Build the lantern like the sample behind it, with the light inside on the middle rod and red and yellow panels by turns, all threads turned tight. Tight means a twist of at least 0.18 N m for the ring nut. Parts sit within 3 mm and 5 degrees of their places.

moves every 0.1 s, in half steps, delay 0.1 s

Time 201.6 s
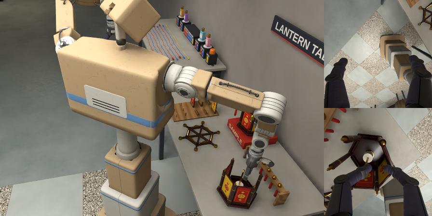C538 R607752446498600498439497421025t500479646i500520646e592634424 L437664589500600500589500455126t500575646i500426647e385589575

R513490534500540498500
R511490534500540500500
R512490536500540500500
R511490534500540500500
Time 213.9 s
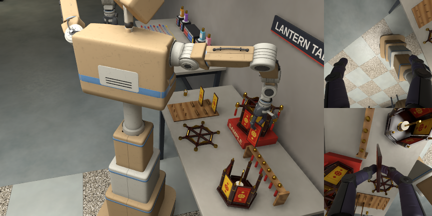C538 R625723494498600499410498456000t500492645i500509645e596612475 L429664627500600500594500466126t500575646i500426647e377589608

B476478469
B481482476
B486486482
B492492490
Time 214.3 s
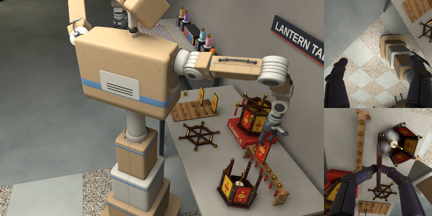C538 R627723469498600499407498463000t500492645i500509645e596612449 L443664617500600500591500458126t500575646i500426647e391589603

hold
hold
hold
hold
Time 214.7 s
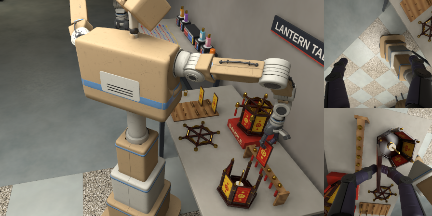C538 R627723466498600499407498464000t500492645i500509645e596612444 L444664617500600500590500457126t500575646i500426647e393589601

hold
hold
hold
hold
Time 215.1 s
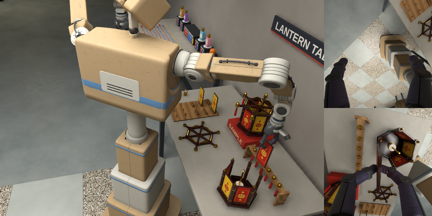C538 R628723465498600499407498464000t500492645i500509645e596612445 L445664616500600500590500457126t500575646i500426647e394589601

hold
hold
R500520502
R505548503498498502500
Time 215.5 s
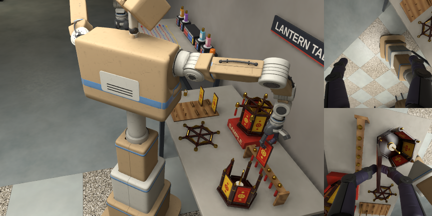C538 R628723466498600499407498464000t500492645i500509645e596612445 L445664616500600500590500457126t500575646i500426647e393589601

R505576503
R500594502
R498604498
R496606499
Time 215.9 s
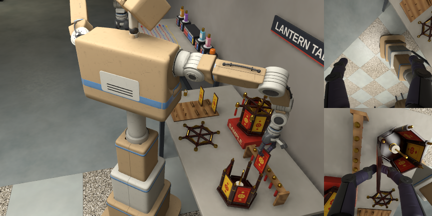C538 R629741466496600499407496464000t500492645i500509645e601624449 L445664616500600500590500457126t500575646i500426647e394589601

R496596499
R496580499
R496558499
R498540498
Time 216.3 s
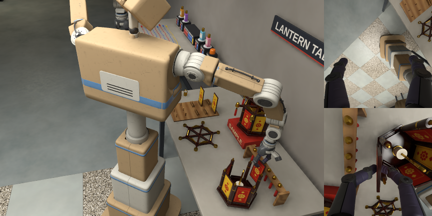C538 R628760466496600499407496464000t500492645i500509645e602641456 L445664616500600500590500457126t500575646i500426647e393589601

R498518498
R496504499
hold
R498496498502500498500
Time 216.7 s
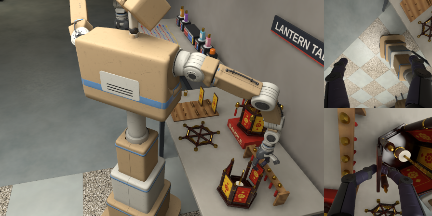C538 R628764466497600499407496463000t500492645i500509645e602646458 L445664616500600500590500457126t500575646i500426647e393589601

hold
hold
R489496496
R482496493
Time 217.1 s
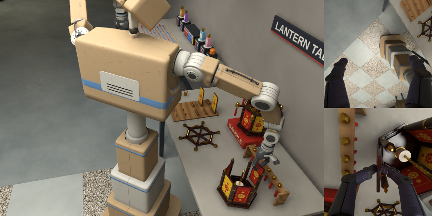C538 R628764466498600499407497463000t500492645i500509645e602646457 L445664616500600500590500457126t500575646i500426647e393589601

R476498491
R478498490
R486498493
R493496497
